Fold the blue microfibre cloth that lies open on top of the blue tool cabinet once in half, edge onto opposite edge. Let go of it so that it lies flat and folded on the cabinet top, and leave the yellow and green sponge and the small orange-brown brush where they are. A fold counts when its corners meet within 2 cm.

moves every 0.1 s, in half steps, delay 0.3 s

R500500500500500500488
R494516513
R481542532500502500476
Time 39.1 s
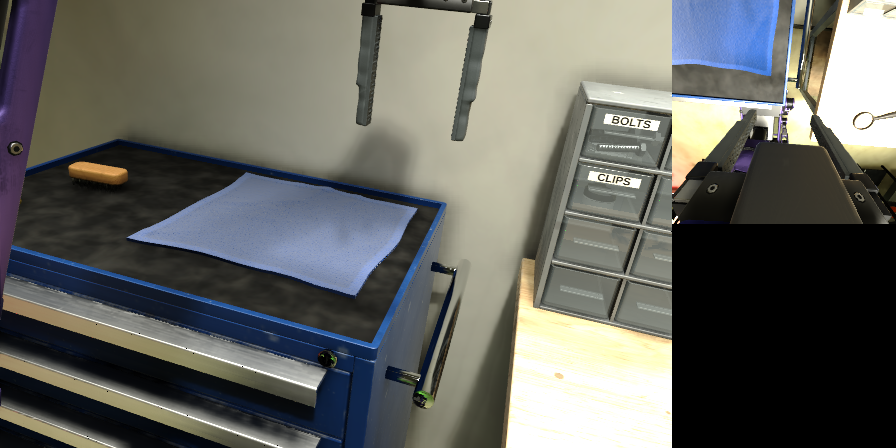C523 R519531380499600500595501467080e464481313

R474566543
R476576542500504500485
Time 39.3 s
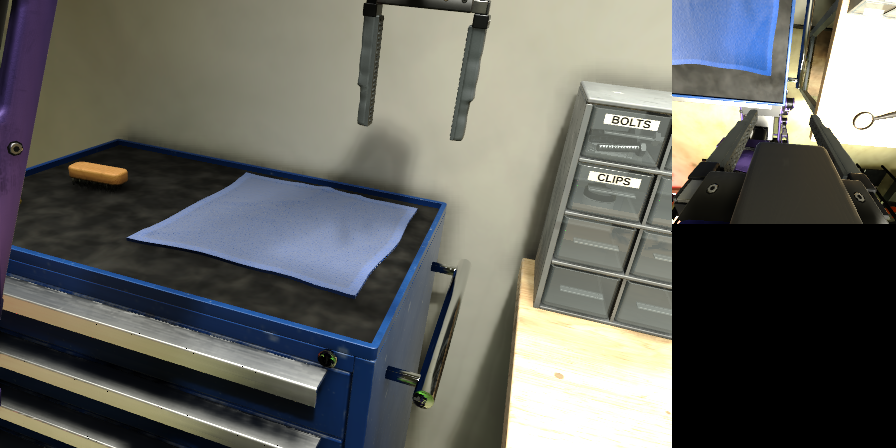C523 R519532381499600500594501467068e464481314

R480582537
R480586533502502499488
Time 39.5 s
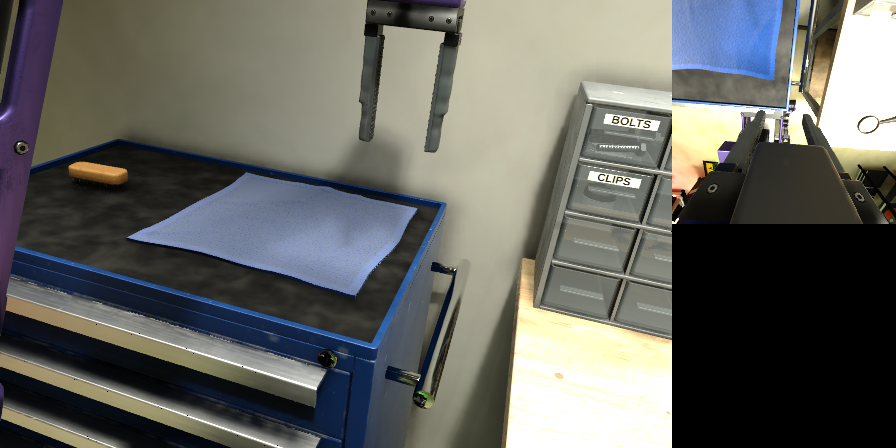C523 R516539386499600500594501467054e464482315

R484590528502504499500
R487590521
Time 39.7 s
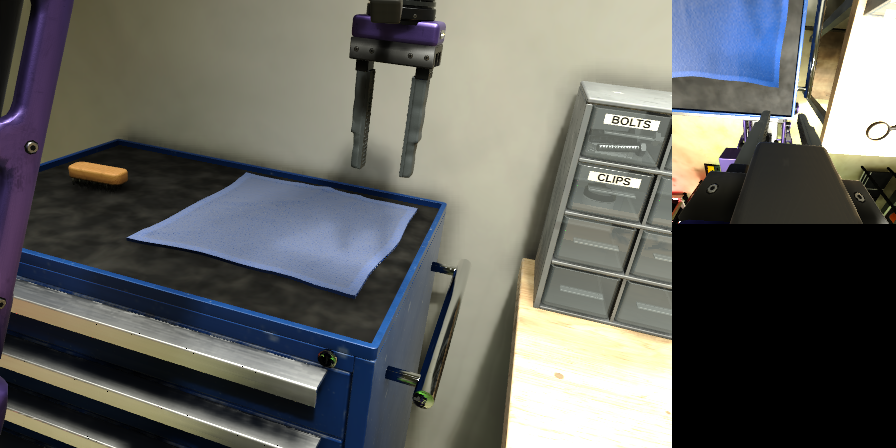C523 R513548390499600500594500465040e464482317

R491588517500502500500
R495584512500502500500
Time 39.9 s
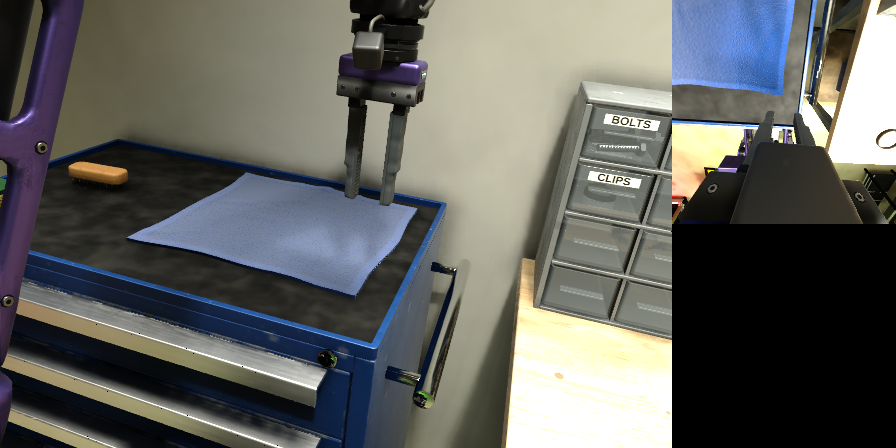C523 R511558393500600500593500464028e465483319

R497574506
R498558504
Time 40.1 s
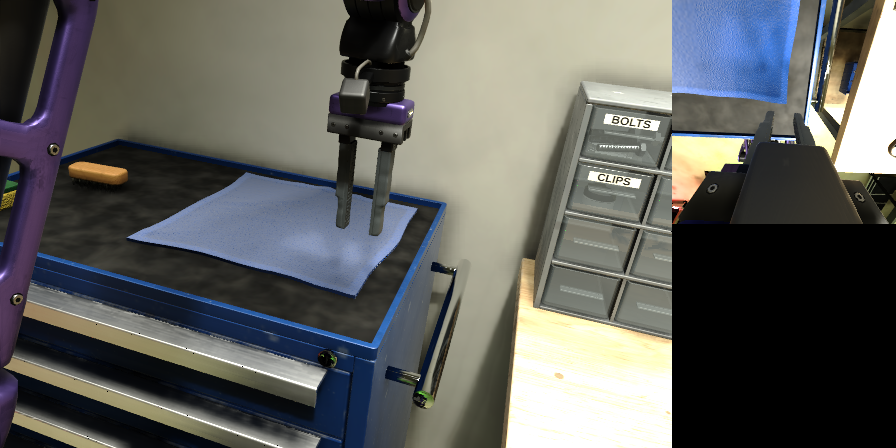C523 R510568395500600500593500463028e466484322

R498534501
R500514500
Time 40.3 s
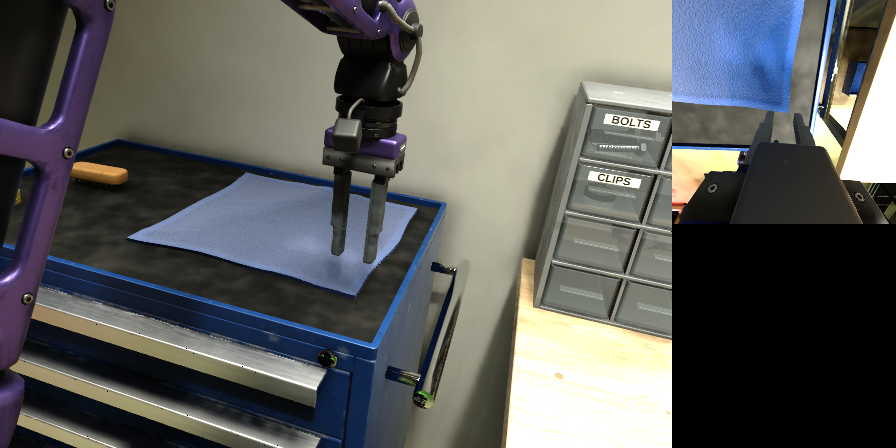C523 R510577396500600500593500462028e467485324

hold
hold
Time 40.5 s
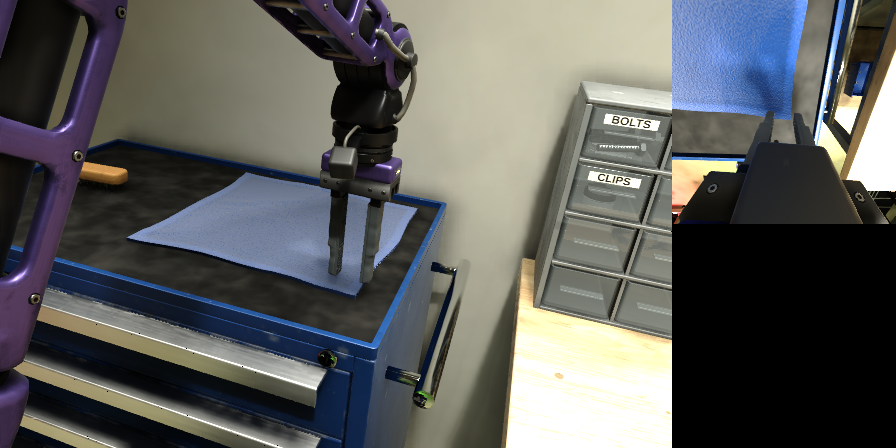C523 R510581396500600500593500462028e468486325

R500500500
R502504496
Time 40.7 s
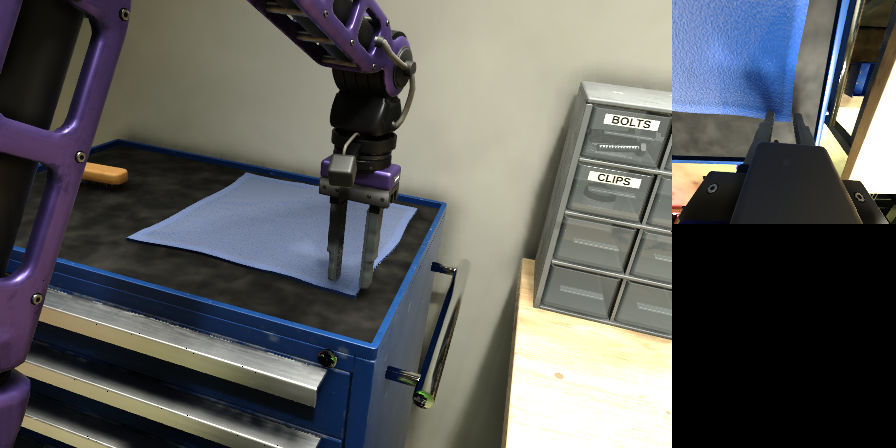C523 R510582396500600500593500462028e468486325

R504506495501500502500
R503508498
R502510499
R500512500
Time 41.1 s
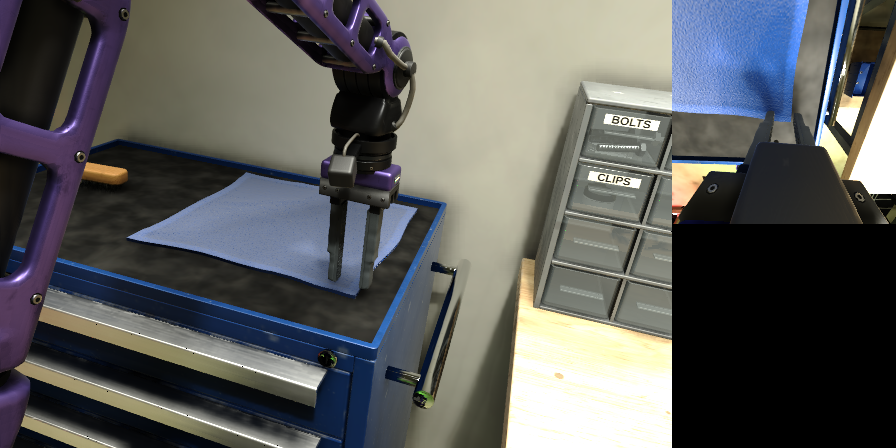C523 R510582396499600500593501462028e468486325

R500512500
R500510500
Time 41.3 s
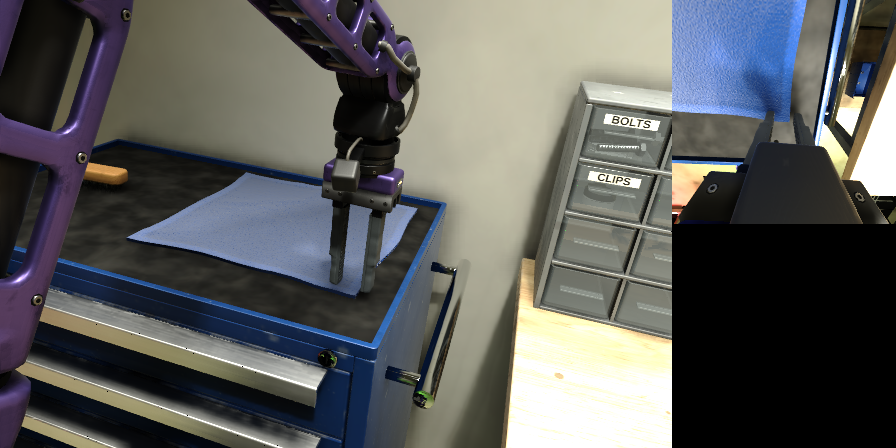C523 R510583396499600500593501462028e468486326

R500512500
R500500500
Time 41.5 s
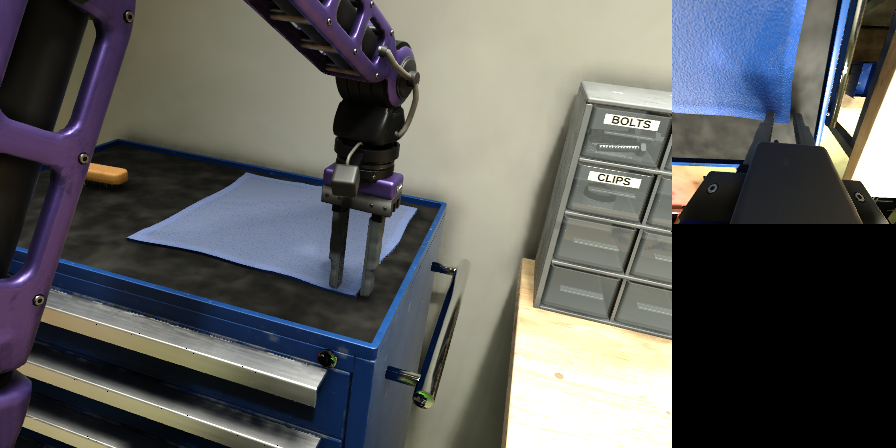C523 R510585396499600500593501462028e468486326

hold
hold
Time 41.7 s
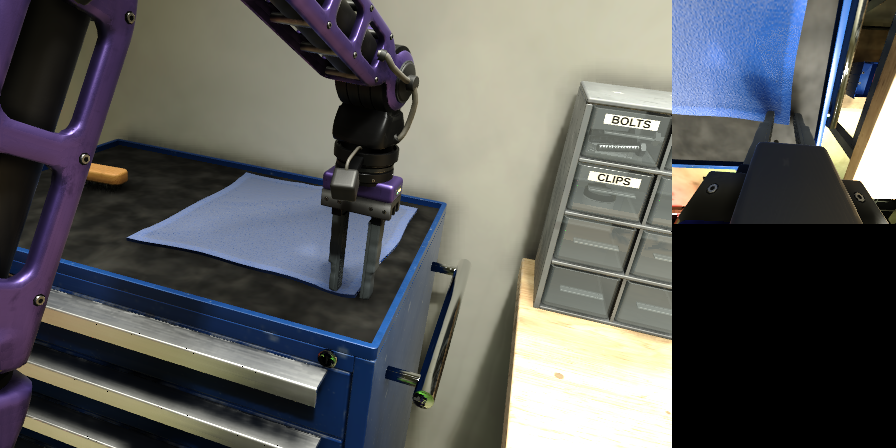C523 R510585396499600501593501462028e469486326

hold
hold
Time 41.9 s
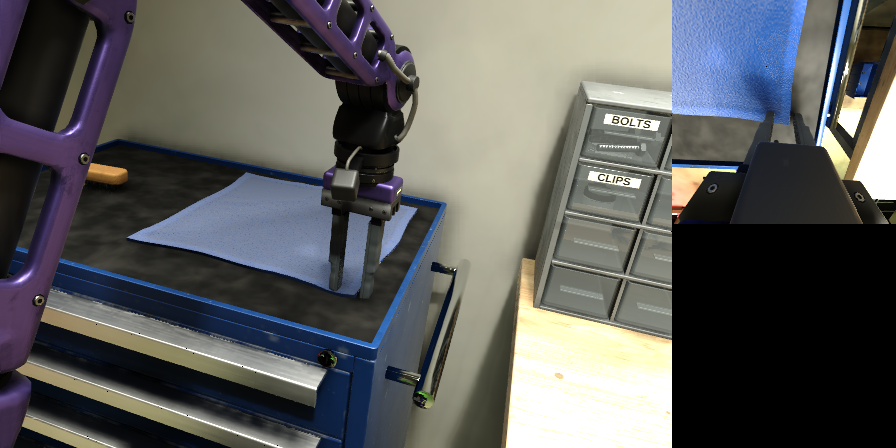C523 R510585396499600501593502462028e468486326

hold
R498502501500500500493
R495504503500500500486
R493504504
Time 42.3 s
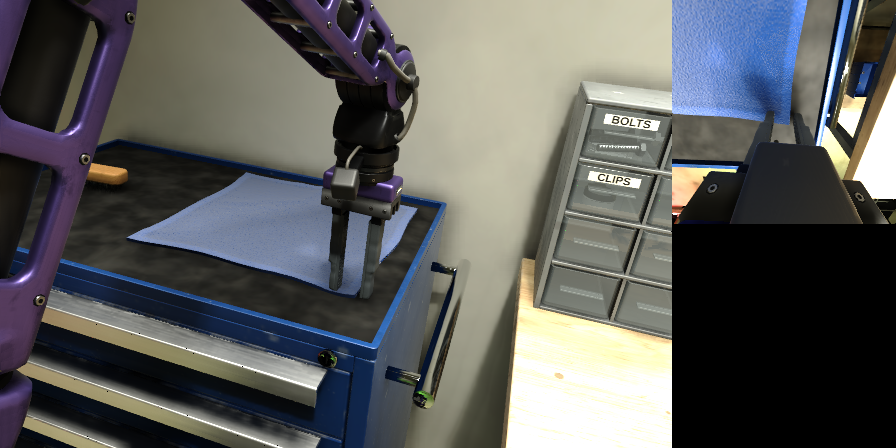C523 R510585396499600501593501462028e468486326

R494504501500500500493
R494504501
